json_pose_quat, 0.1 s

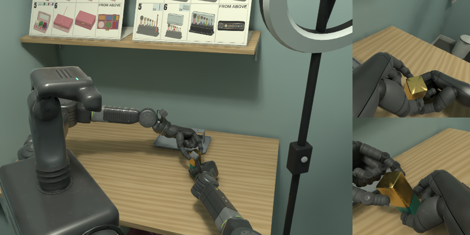R 559 197 828, 0 87 -50, 100 0 0, 16, tips 15 26 124, 15 69 125, 7 45 63, -10 43 55, -22 42 51. L 560 204 891, -4 -70 -71, -100 6 0, 25, tips 16 -19 125, 15 -74 126, 6 -45 64, -10 -43 57, -22 -42 51. Base. Camera -54 -581 1616, 49 72 -49, 81 -59 -5
{"right": {"position": [0.559, 0.197, 0.828], "rotation": [0.354, -0.613, -0.612, -0.353], "gripper": 0.016, "thumb": [0.015, 0.026, 0.124], "index": [0.015, 0.069, 0.125], "middle": [0.007, 0.045, 0.063], "ring": [-0.010, 0.043, 0.055], "little": [-0.022, 0.042, 0.051]}, "left": {"position": [0.560, 0.204, 0.891], "rotation": [0.274, 0.635, -0.673, 0.262], "gripper": 0.025, "thumb": [0.016, -0.019, 0.125], "index": [0.015, -0.074, 0.126], "middle": [0.006, -0.045, 0.064], "ring": [-0.010, -0.043, 0.057], "little": [-0.022, -0.042, 0.051]}, "base": [0.000, 0.000, 0.000]}

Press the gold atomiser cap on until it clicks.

{"right": {"position": [0.559, 0.197, 0.826], "rotation": [0.353, -0.615, -0.611, -0.352], "gripper": 0.001, "thumb": [0.016, 0.047, 0.117], "index": [0.018, 0.048, 0.119], "middle": [0.007, 0.044, 0.063], "little": [-0.022, 0.041, 0.051]}, "left": {"position": [0.560, 0.205, 0.891], "thumb": [0.015, -0.019, 0.125], "middle": [0.007, -0.043, 0.072], "ring": [-0.010, -0.042, 0.061], "little": [-0.021, -0.040, 0.056]}}
